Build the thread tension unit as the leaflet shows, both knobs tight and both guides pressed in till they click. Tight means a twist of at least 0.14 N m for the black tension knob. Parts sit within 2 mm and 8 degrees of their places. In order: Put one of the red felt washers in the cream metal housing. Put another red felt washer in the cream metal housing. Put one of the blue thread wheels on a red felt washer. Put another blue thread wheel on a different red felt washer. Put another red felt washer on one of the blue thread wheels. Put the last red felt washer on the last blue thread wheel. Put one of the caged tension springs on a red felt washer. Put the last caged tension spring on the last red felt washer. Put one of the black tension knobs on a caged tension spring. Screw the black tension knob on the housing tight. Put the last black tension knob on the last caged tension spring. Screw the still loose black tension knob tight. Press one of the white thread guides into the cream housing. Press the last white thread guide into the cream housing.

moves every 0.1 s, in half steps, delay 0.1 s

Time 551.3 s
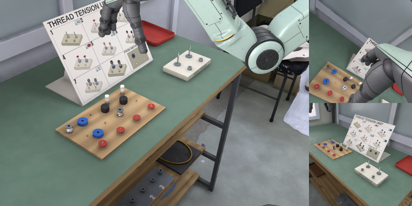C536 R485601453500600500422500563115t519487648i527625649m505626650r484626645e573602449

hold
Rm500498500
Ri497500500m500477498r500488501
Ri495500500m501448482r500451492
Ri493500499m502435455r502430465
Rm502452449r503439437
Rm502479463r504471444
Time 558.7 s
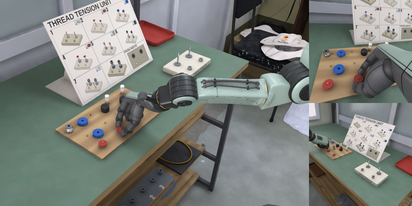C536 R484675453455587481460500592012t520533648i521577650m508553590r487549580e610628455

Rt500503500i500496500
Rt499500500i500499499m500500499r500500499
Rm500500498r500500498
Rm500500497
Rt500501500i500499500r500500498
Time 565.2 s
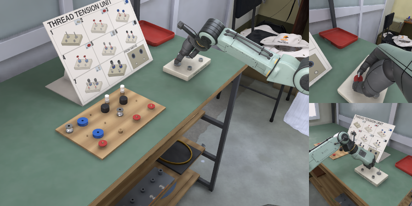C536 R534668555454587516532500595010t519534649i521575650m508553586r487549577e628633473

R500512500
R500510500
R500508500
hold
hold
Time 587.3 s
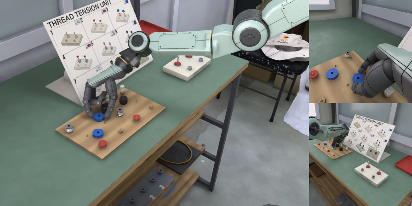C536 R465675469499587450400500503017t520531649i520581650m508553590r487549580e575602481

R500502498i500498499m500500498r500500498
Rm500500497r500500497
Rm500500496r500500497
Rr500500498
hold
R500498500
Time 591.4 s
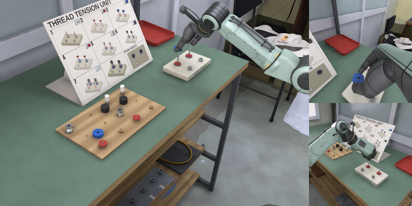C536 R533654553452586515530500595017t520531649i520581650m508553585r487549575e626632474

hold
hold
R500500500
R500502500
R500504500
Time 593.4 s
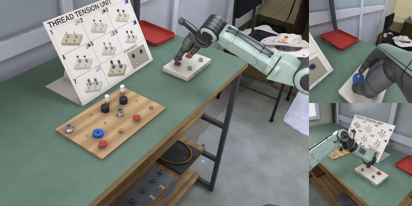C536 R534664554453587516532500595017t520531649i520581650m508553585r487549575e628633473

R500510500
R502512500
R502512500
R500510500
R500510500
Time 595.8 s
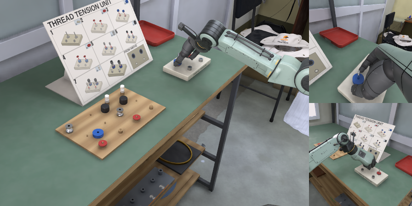C536 R534668554453587516532500595024t520526649i520586650m508553588r487549579e629633473

R485438479500492500500
R473436461500484500500
R458450438500478500500
R449466422500474500500
R444480417500470500500
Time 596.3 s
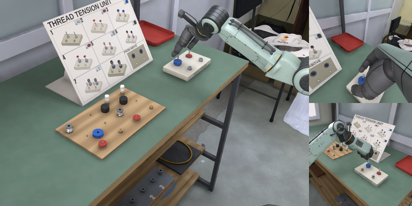C536 R528653545451587511521500598024t520526649i520586650m508553589r487549580e627632473

R444488417500468502500
R444492417498466502500
R444494417498466500500
R444496417500464502500
R444498417500464502500
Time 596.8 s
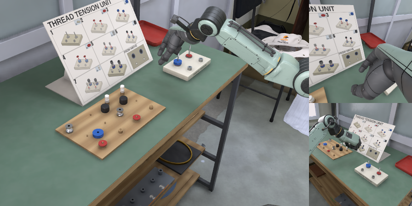C536 R513650521451587496492500600024t520526649i520586650m508553589r487549580e624632469

R447498419498464500500
R447500421498464500500
R445506421498464502500
R445510419498464502500
R445516419500464502500
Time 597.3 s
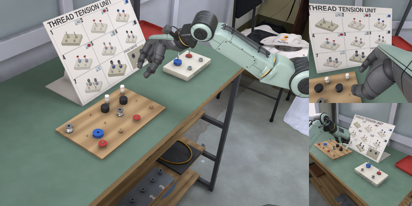C536 R498650498455587480459500591024t520526649i520586650m508553589r487549580e619631468

R444520419500466502500
R444528419498466500500
R444532419498468500500
R445534419500472502500
R447536421500474502500
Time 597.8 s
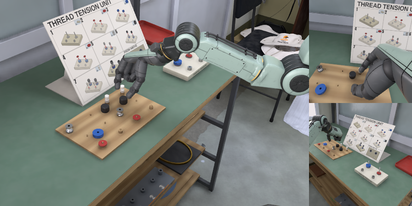C536 R483656474464587466432500573024t520526649i520586650m508553589r487549580e610628466

R450538426498478502500
R458536440498484502500
R471534456500490500500
R483526472500494500500
R494514491500498502500
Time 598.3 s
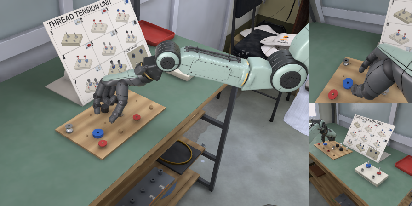C536 R471666455471587460419500559024t520526649i520586650m508553589r487549580e600624463

hold
hold
hold
R490514486
R480530474
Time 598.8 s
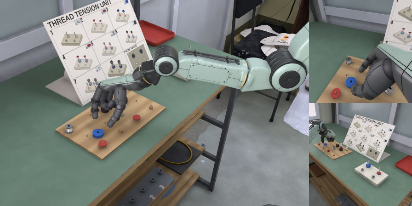C536 R470668454471587459419500558024t520526649i520586650m508553589r487549580e600623462

R484536477
R492532488
R499518496
hold
hold
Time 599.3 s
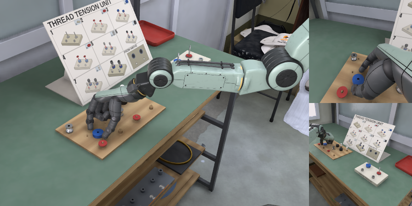C536 R467675449471587459419500558024t520526649i520586650m508553589r487549580e596621461

R500500500
Rt500502500i500498500
R498502500t500506500i501495500
hold
Rt499505500i500495500
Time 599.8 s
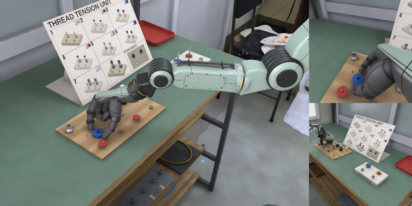C536 R467675449471587459419500558022t520528649i520585650m508553589r487549580e596621461

Rt499505500i500495500
Rt499505500i500495500
Rt500502499i500498499
Rt500502499i500497499m500500498r500500498
Rm500500497r500500497
Rr500500497
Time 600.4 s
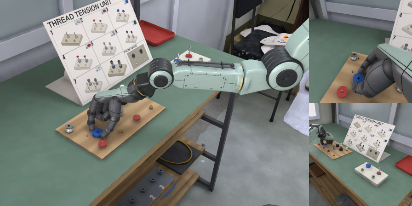C536 R467675449471587459419500558016t520532649i520580650m508553588r487549579e596621461

Ri500498500m500500498r500500498
hold
R500498500
R500486500
R501468504
R513454519500506500500
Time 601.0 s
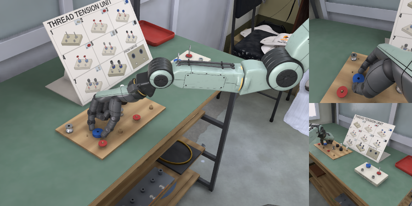C536 R467674449470587459419500558016t520532649i520580650m508553586r487549576e596621461

R526446537500510500500
R540446558500516500500
R550454574498520500500
R556462581498524500500
R558468586500526498500
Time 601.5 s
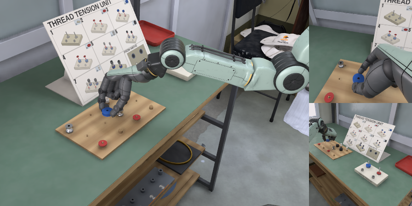C536 R475661462466586463426500568016t520532649i520580650m508553586r487549576e605626463

R558472586500528498500
R558476586500530500500
R560480586500532498500
R560482586500534498500
R559482588500536500500
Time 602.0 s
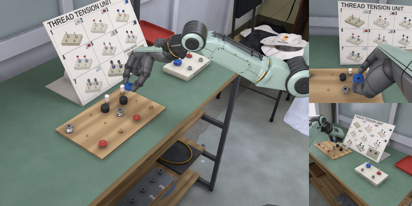C536 R491653486457586473447500585016t520532649i520580650m508553586r487549576e616630466

R559486588500536498500
R559490588502536498500
R559494588502536498500
R559496588500536498500
R559500588500536500500
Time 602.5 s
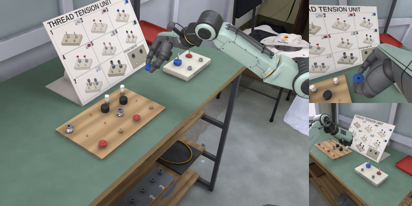C536 R507649510451586489478500598016t520532649i520580650m508553586r487549576e624632468

R559500588502536500500
R559500588502536498500
R557502590500536498500
R557502590500534498500
R559502590500532498500
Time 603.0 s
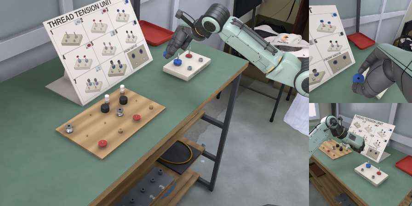C536 R523649535450586505511501599016t520532649i520580650m508553586r487549576e626633471

R559502588502530500500
R559504590502528500500
R557506588500524498500
R553510581500520498500
R544518569502518498500
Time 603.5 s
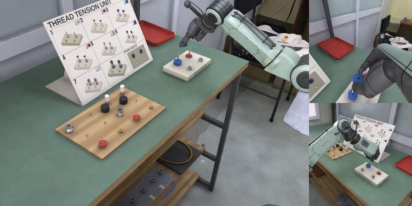C536 R539650560453586518537501593016t520532649i520580650m508553586r487549576e626632476

R532524550502512500500
R519526530502508500500
R508516512
hold
R500500500
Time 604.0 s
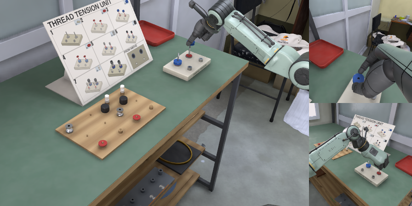C536 R547656572455586523546500589016t520532649i520580650m508553586r487549576e627632479

hold
hold
R500502502
R500506502
R500508502
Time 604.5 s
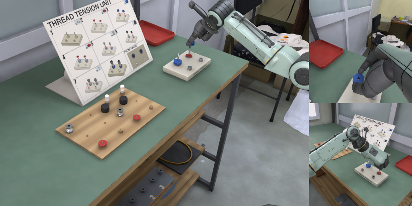C536 R547656573455586523546500589016t520532649i520580650m508553586r487549576e627632479

R500510500
R500510500
R500510500
R500510500
R500510500
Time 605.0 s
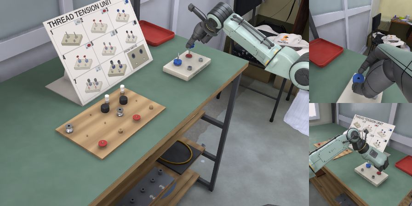C536 R547659573455586523546500589016t520532649i520580650m508553586r487549576e627632479

R500510500
R500510498
R500510498
R500510500
R500510500
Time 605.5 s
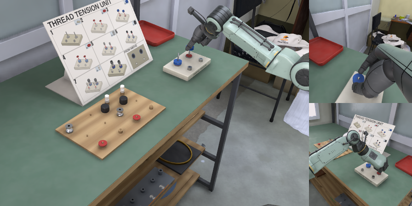C536 R547662573455586523546500589016t520532649i520580650m508553586r487549576e628632478

R500510500
R500510500
R502510500
R502510500
R500510500
